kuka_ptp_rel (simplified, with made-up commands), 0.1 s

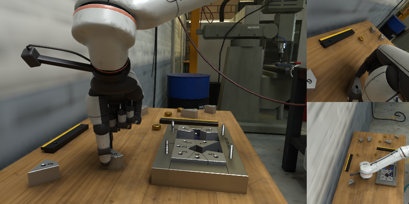R joints -26 39 73 -67 95 85, 699 154 37, 1 -2 -100, 24 -97 2, 26, tips 21 33 177, 22 98 178, 9 62 94, -14 58 84, -30 58 76. Torso joints 455. Base. Camera 520 618 243, 16 -97 -20, -99 -16 1

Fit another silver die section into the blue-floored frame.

PTP_REL {A1 -0.01, A2 -0.13, A3 -0.05, A4 -0.06, A5 0.19, A6 -0.18}
GRIP(11.0)
SET_middle({middle_x 0.0, middle_y 1.0, middle_z -1.4})
SET_little({little_x -0.6, little_y 0.9, little_z -1.9})
